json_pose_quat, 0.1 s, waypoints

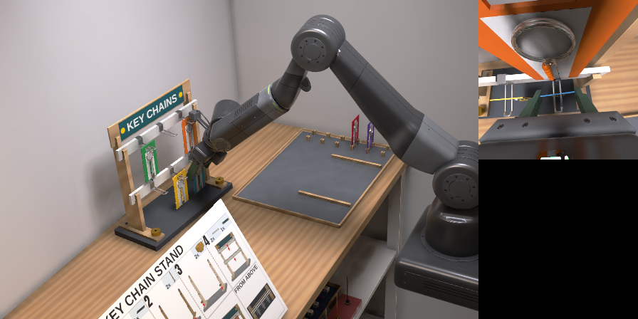R 772 23 103, 53 -4 -84, -8 -100 0, 63. Base. Camera -242 1352 1107, 47 -72 -51, -86 -51 -8
{"arm": {"position": [0.772, 0.023, 0.103], "rotation": [0.009, 0.959, -0.038, 0.279], "gripper": 0.063}, "base": [0.000, 0.000, 0.000]}

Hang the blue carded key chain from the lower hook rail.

{"arm": {"position": [0.773, 0.023, 0.103], "rotation": [0.011, 0.960, -0.040, 0.278]}, "base": [0.000, 0.000, -0.001]}
